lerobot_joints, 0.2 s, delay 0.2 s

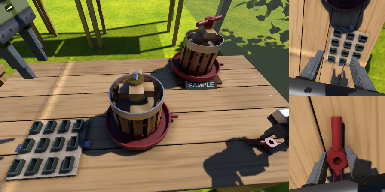R joints 102 100 -126 119 76 -70 111, 272 -432 17, -1 0 -100, -100 -3 1, 35. L joints 114 54 -90 112 -70 103 -30, 380 220 286, 0 0 -100, -100 0 0, 53. Torso joints 416. Base. Head -3 49. Camera 118 -5 466, 65 -4 -76, -6 -100 0
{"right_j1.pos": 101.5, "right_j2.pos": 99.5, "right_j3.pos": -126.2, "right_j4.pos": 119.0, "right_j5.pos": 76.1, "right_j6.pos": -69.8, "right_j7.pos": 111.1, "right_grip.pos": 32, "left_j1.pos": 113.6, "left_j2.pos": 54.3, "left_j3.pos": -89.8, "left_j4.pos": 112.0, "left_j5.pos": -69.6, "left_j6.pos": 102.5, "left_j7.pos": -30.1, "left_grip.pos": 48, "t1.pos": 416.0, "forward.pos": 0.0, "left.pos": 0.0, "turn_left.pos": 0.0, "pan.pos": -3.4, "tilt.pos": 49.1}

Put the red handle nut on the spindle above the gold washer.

{"right_j1.pos": 102.7, "right_j2.pos": 95.4, "right_j3.pos": -123.4, "right_j4.pos": 120.0, "right_j5.pos": 78.8, "right_j6.pos": -73.3, "right_j7.pos": 112.2, "right_grip.pos": 0, "left_j1.pos": 113.6, "left_j2.pos": 54.4, "left_j3.pos": -89.9, "left_j4.pos": 112.0, "left_j5.pos": -69.6, "left_j6.pos": 102.5, "left_j7.pos": -30.2, "left_grip.pos": 48, "t1.pos": 416.0, "forward.pos": -0.2, "left.pos": 0.0, "turn_left.pos": 0.0, "pan.pos": -3.6, "tilt.pos": 49.1}
